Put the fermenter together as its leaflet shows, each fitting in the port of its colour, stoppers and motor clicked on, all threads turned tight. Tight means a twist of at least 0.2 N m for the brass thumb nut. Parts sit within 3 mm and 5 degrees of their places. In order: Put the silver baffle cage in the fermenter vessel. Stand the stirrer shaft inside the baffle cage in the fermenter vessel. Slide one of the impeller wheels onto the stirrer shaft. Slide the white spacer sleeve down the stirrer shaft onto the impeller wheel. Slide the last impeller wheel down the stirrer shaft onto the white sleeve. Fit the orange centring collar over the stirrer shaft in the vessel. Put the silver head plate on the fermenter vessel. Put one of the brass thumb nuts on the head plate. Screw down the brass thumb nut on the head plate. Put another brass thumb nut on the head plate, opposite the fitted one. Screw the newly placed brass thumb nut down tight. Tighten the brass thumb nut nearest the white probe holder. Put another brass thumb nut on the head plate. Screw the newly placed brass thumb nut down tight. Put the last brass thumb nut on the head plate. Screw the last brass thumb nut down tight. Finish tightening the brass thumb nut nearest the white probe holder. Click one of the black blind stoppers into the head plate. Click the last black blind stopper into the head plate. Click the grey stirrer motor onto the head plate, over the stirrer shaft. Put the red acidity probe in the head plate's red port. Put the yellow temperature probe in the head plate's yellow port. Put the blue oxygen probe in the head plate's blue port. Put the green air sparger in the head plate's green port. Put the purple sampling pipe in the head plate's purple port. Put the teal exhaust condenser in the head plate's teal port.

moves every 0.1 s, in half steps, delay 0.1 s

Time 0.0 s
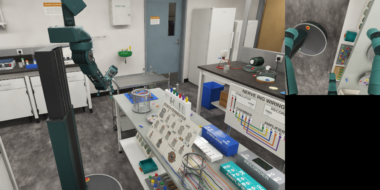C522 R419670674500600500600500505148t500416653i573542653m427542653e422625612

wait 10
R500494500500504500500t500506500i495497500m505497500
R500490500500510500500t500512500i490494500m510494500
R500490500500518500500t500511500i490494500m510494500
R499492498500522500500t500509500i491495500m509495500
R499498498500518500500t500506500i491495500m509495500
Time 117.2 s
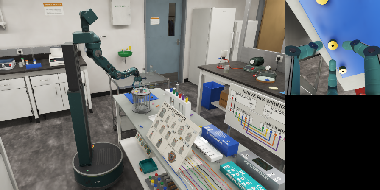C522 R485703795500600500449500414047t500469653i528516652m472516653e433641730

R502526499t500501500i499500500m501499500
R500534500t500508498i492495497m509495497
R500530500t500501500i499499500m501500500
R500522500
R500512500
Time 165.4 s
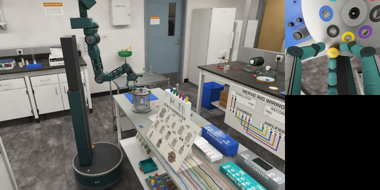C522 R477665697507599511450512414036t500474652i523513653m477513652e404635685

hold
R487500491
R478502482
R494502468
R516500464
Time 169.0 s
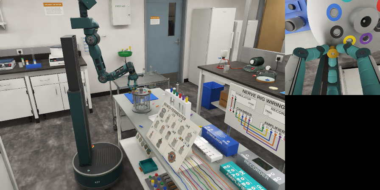C522 R477666697500600500467500406018t500484651i515509652m485509652e411634685

R497498499500536500500t500529481i463479468m539478466
R497498499499538498500t500531479i461478465m540477463
R498498501499538498500
R498498501500538500500
R497498499502538499500
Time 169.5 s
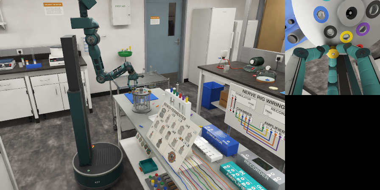C522 R478666697500600500437500422017t500484651i515509652m485509652e406635686

R496498500502538499500
R496498502500538500500
R496498502500538500500
R496498502499538498500
R496498502499538498500
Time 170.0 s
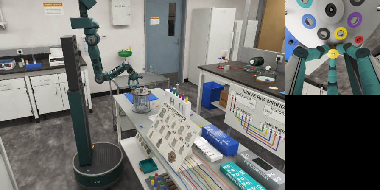C522 R478666696500600500415500447017t500484651i515509652m485509652e402635687

R496498502500538500500
R496498502500536500500
R496498502500524500500
hold
hold
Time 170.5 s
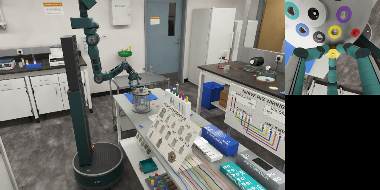C522 R478666696500600500405500468017t500484651i515509652m485509652e401635687

R498500501500500500500
Rt500530480i461479466
Ri461479465
Ri461479465
Rt500526484i465482472m536479470
R496498502t500512494i484491491m517490490
R496498502500502500500t500499500i500500501m500500501
R496498502t500499500i501500500m499500500
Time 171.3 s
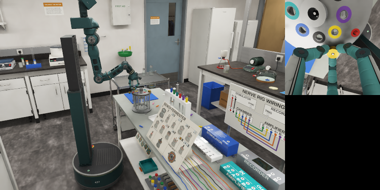C522 R478666696500600500405500468019t500483651i516509652m484509653e401635687

R496498502500502500500t500499500i501501500m499501500
Rt500499499i501500499m499501499
Rt500497499i503502499m496502499
Rt500493500i505503499m494503500
Rt500492500
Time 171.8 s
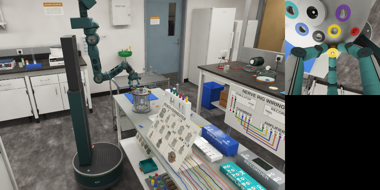C522 R477665697500600500405500469027t500479651i519511652m481511652e400635687

Rt500496501i503502500
hold
hold
R500500500500498500500
R500500500500478500500
R500500500500454500500
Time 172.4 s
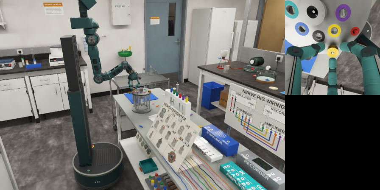C522 R477665697500600500406500467036t500474652i523513652m477513653e401635687

R500500500500440500500
R500500500500436500500
R500502500500434500500
R502500499500434500500
R499500498500436500500
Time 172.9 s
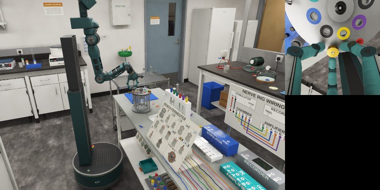C522 R477666697500600500438500422036t500474652i523513652m477513653e407635686

R500500500500436500500
R500500500500456500500
hold
R500500500501498502500
R500500500
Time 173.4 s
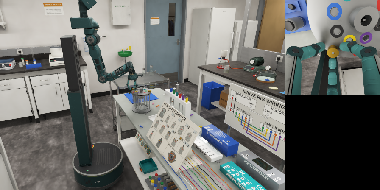C522 R477666697501600500471500404036t500474652i523513652m477513653e411634685

Rt500501500m502499500
Rt500504500i497498501m505497500
hold
Rt500504500i496498500m505497500
Rt500504500i495497500m505497500
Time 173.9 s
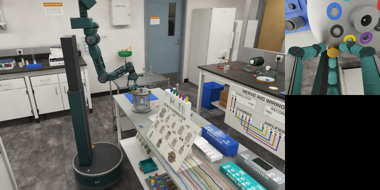C522 R477666697500600500471500404029t500477652i521512653m481511653e411634685

Rt500504500i495497500m505497500
Rt500504500i495497500m505497500
Rt500500501i499499499m502499499
R500500500t500510495i485491492m515491491
Rt500523486i470483478m530483477
Rt500533477i459477463m540477462
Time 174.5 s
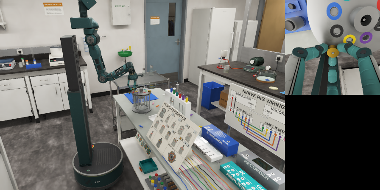C522 R477666696500600500471500404020t500482652i517510653m486508653e411634685

Ri460477464m539477463
Rt500530480m538478465
R502498499500512500500
R502498499500528500500
R502496499500536500500
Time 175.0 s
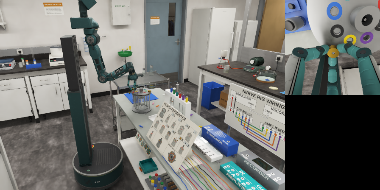C522 R477666697500600500466500406018t500483651i516510652m487508652e410634686

R499498498500538500500
R499498498501538497500
R499496498501538497500
R499498498500538500500
R499498498500538500500
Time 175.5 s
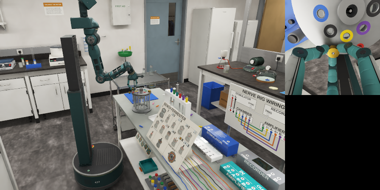C522 R477666697500600500437500422018t500483651i516509652m486508652e405635686

R499498498500538500500
R499498498500538500500
R499498498500532500500
R497498499500522500500
R496498502500516500500i462479466m541477464
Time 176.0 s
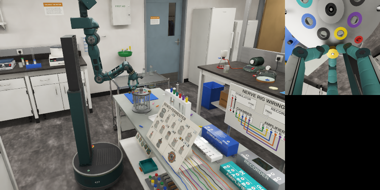C522 R478666696500600500417500444017t500484651i514508651m485509652e402635687

R496498502500514500500
R495498503500514500500
R495498503500514500500
R495498503500514500500
R496498502500514500500
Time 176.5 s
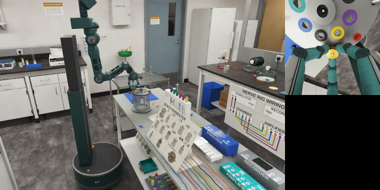C522 R478666696500600500411500454017t500484651i514508651m484509652e401635687

R495498504500516500500t500529481i462480467m541477463
R495498504500516500500i462480467m541477463
R497498504500514500500i462480467m541477463
R497498504500514500500i462480467m541477463
Ri462480467m541477463
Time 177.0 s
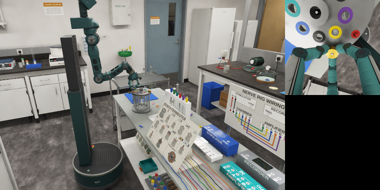C522 R477666696500600500407500464018t500483651i514508651m485509652e400635687

Ri462480467m541477462
Rt500532480i463481468m539478464
R502498504500502500500i463481468
Ri463481468
Ri463481468
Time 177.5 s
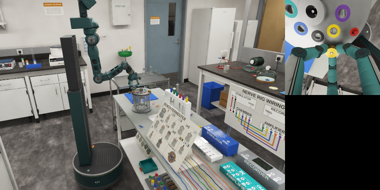C522 R477666696500600500405500467017t500481651i514508651m487508652e400635687

R501500502i463481468
Ri463481468
Ri463481468
Ri464481468
Rt500531480i465481470m537478466
Rt500516492i481490488m520488487
R502498504t500499500i500500501m501500500
Ri501500500m499500500
Rt500499500i501501500m499501500
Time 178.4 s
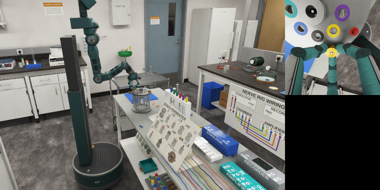C522 R477666696500600500405500468021t500479652i516509652m485509653e400635687

Rt500499500i501500499m499501499
Rt500497500i501501499m498501499
Rt500494500i505503499m493504499
Rt500496500i506504500m493504500
hold
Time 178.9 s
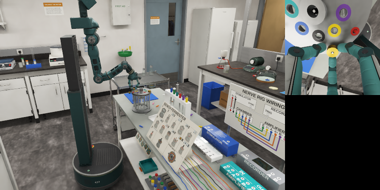C522 R477666697500600500405500468033t500474652i521512652m479512652e400635687

Ri502501501m498501501
Rt500500501
hold
R500500500500484500500
R500500500500458500500
R502500499500442500500
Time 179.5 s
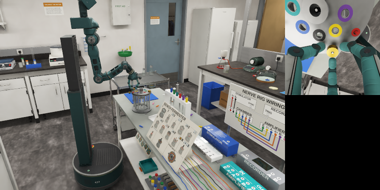C522 R477666697500600500411500455036t500474653i523513652m477513653e401635687

R502500499500438500500
R500500500500438500500
R500500500500436500500
R500500500501452502500
hold
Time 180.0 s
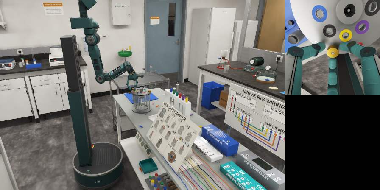C522 R477666697500600500447500415036t500474653i523513652m477513653e407635686

R500500500500496500500
hold
Rt500501500m501499500
Rt500506500i496498500m505497500
hold
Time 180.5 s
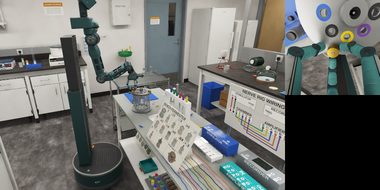C522 R477666697500600500449500414033t500475653i522513653m478512653e408635686

Rt500506500i496497500m505497500
Rt500506500i496497500m505497500
Rt500506500i496497500m505497500
Rt500501500i495497500m501499500
Rt500509495i489494494m511493493
Rt500522487i473485482m527484481
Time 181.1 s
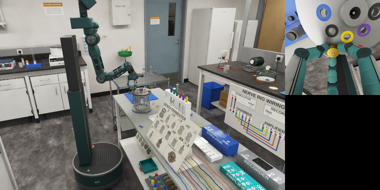C522 R477665697500600500449500414022t500482654i518510654m483510654e408634686

Rt500531480i464479470m536479470
Rt500525485i471483478m530483478
hold
Rt500527483i467481474m532481474
R500498500500510500500t500530480i464479470m536479470
R500498500500524500500t500533477i462478465m538478465
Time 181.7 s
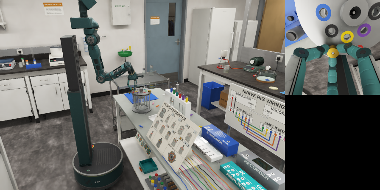C522 R477666697500600500446500416018t500484652i516509652m485508652e407635686

R499498498500534500500
R499498498500538500500t500532478i461477465
R498496496500538500500m537479467
R497496495502540499500
R499496494502534499500
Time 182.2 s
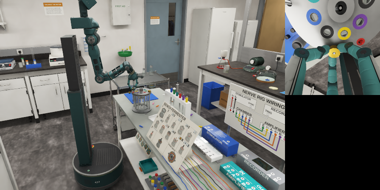C522 R477666697500600500422500437017t500486651i518510652m487507651e403635687

R497496495500524500500
R497496495500518500500
R497498495500516500500
R497498495500516500500t500530479m536480468
R497496495500518500500
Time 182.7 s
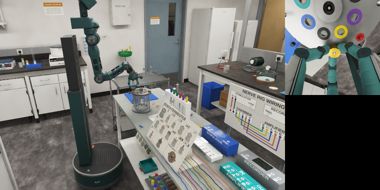C522 R477666697500600500414500449017t500486651i518510652m487508651e402635687

R497498493500518500500
R497498493500516500500t500530480i459476464m536481469
R497496493500516500500m536481469
R497498493500518500500m536481469
R497498493500518500500m537481469
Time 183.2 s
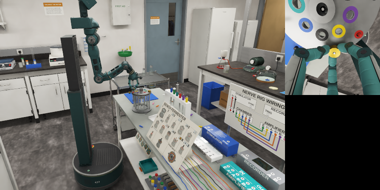C522 R478666697500600500409500459017t500486651i518510652m487508651e401635687

R497496493500518500500t501530480i459476463m537481469
R497498493500514500500t501530480m537481469
Rt501530480m537481469
Rt501529480m537482469
Rt501529480m537482469
Rt501529480m537482469
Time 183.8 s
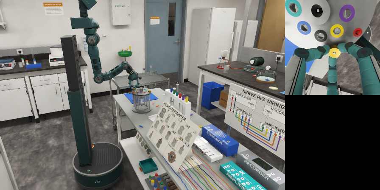C522 R478666697501600500406501465017t500486651i518510652m487508651e400635687

Rt501529480m537482469
R499498498500500500500t501529480m537482469
Rt501529480m537482469
R498498496t501529481i459476462m537483469
Rt501529481i459476462m537483469
Rt501529481i459476462m537483470
R500500500500500500500t501529481m537483470
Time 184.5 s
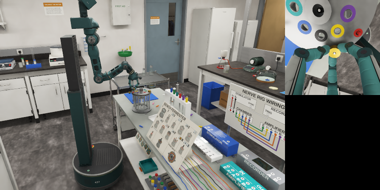C522 R478666697501600500407501463017t500486651i518511652m487508651e401635687

Rt501528481m537483470
Rt501528482m537483470
Rt501528482m537483470
R499498498t501519489i469482478m526488483
R496498495500510500500t500505498i492495497m507497497
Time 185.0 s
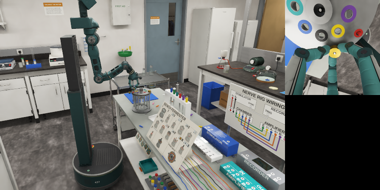C522 R478666697500600500408500462017t500486651i518511652m487508651e401635687

R495496494500512500500t500499500i500500501m499500500
Ri501500500
Rt500499499i501501500m499501500
R497500495t500500499i501501499m498501500
R497500495500502500500t500495499i505503499m494504500
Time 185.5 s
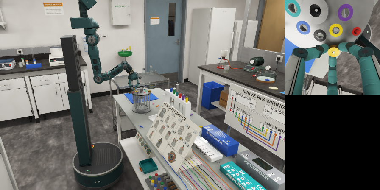C522 R477665697501600500406501467024t500481652i521512653m484509652e400635687

Rt500493499i503502499m493504500
Rt500492500i501501500m494503501
Rt500495501
R501500502t500499501
hold
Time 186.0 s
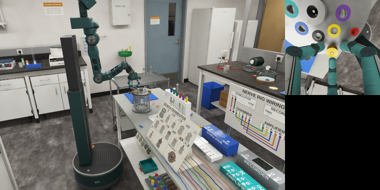C522 R477666696501600500406500467037t500473652i523513653m478513652e400635687

R500494500
R500480500
R504466498500498500500
R513460494500492500500
R524460489501484502500
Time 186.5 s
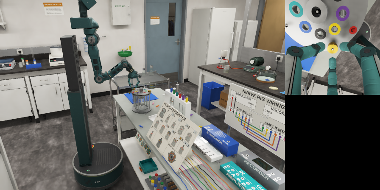C522 R478660696501600500406501465036t500474652i523513653m478513652e404635687

R540464486501476502500
R552468480500468500500
R555474476500464500500
R553480477500464500500
R553486477500464500500
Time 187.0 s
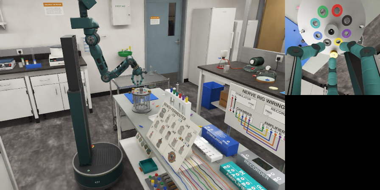C522 R491652691500600500420500440036t500474652i523513653m478513652e422631685

R553492477500462500500
R551500478500464500500
R552508480500464500500
R552514480500464500500
R551520478500464500500
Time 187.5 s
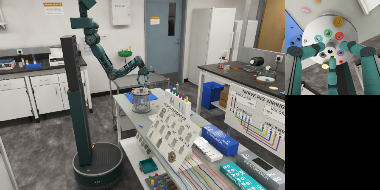C522 R505652685500600500445500417036t500474652i523513653m478513652e437624680

R548524480499466498500
R542530482501470497500
R530536488501478497500
R516538492500488500500
R505538497
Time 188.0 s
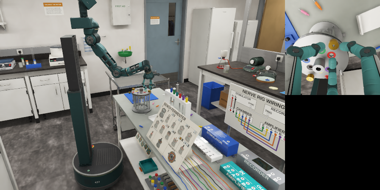C522 R514661681500600500466500406036t500474652i523513653m478513652e445619677

R502532499
R498520501
hold
hold
hold
hold
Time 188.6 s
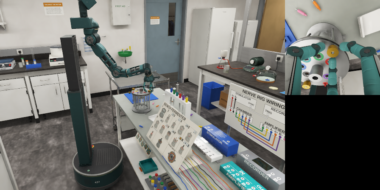C522 R514666681500600500466500406036t500474652i523513653m478513652e445619677

hold
R503500501
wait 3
Rt500503500i496498500m503498500
Rt500505500i495497500m504498500
Rm504497500
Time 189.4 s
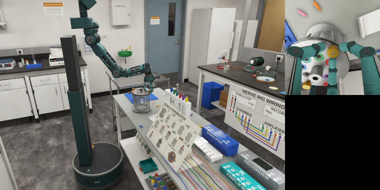C522 R515666681500600500466500406031t500476652i520512653m480512653e445619677

Rt500505500i495497500m504497500
Rt500505500i495497500m504497500
Ri498499500m505497500
Rt500499500i500500499m502499500
Rt500509495i486492492m513493493
Rt500521488i472484481m526485482
